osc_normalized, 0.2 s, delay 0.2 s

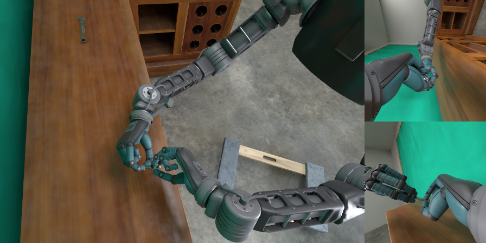R 735 -96 1055, 26 87 -42, 82 3 58, 0, tips 18 35 106, 20 50 107, 6 45 63, -10 43 56. L 704 -77 1081, 58 -58 -56, 57 79 -22, 5, tips 15 -36 124, 24 -56 125, 6 -55 124, -10 -43 55. Base. Camera 827 66 1629, -40 -33 -85, -78 62 13

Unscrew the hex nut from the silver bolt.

[0.000, 0.000, 0.000, 0.000, 0.000, 0.000, 1.00, 0.000, 0.000, 0.000, 0.000, 0.000, 0.000, 0.000, 0.000, 0.000, 0.000, 0.000, 0.000, -0.005, -0.001, 0.002, -0.313, 0.313, 0.290, 1.00, 0.000, -0.007, -0.004, 0.000, 0.000, 0.000, 0.000, 0.000, 0.000, 0.000, 0.000, 0.000, 0.000, 0.000, 0.000]
